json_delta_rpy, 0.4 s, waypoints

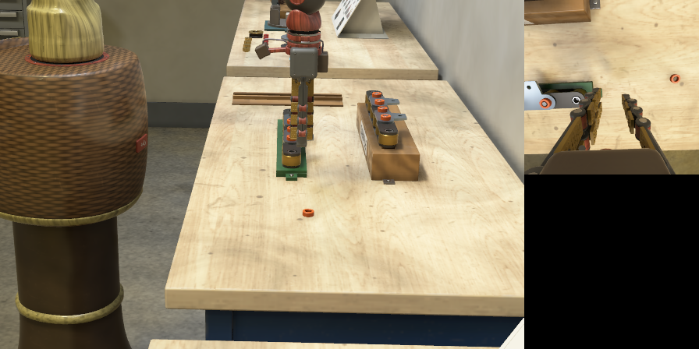R 584 -107 112, 0 1 -100, 21 -98 -1, 35. Base. Camera 891 -1743 623, -22 92 -34, 97 23 1

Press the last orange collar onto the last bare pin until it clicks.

{"arm": {"position": {"x": 40.5, "y": -142.2, "z": -38.1}, "rotation": {"roll": -0.6, "pitch": -0.2, "yaw": 0.0}}, "base": {"forward": 0.1, "left": -0.1, "turn_left": 0.0}}
